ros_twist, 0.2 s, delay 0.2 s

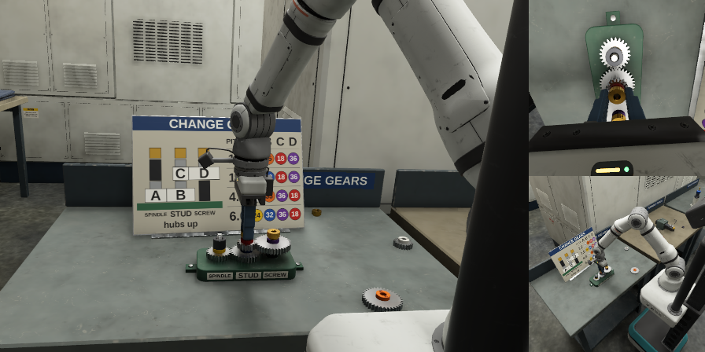R 510 247 948, -1 0 -100, 100 3 -1, 26. Base. Camera -316 355 1306, 95 -16 -28, -15 -99 6

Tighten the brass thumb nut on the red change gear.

twist: {linear: {x: 0.000, y: 0.002, z: -0.001}, angular: {x: -0.04, y: -0.04, z: -2.10}}
gripper: {position: 0.018}
cmd_vel: {linear: {x: 0.000, y: 0.000}, angular: {z: 0.00}}
